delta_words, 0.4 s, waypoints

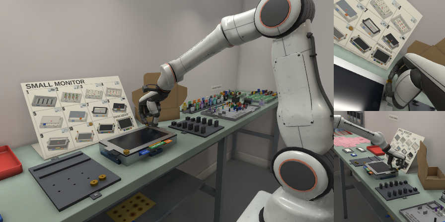R -91 298 885, -4 100 3, -61 -5 79, 4, tips 24 48 154, 26 83 156, 9 64 89, -15 61 80, -31 59 72. Base. Camera 339, 0 25 97, 100 2 0

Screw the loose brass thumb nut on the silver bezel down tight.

R right 1 down 1 near 1 tipaway 1 cw 19 tipright 1 close 4t502505499i501495498m500500500r500501500l501500500 B500500500
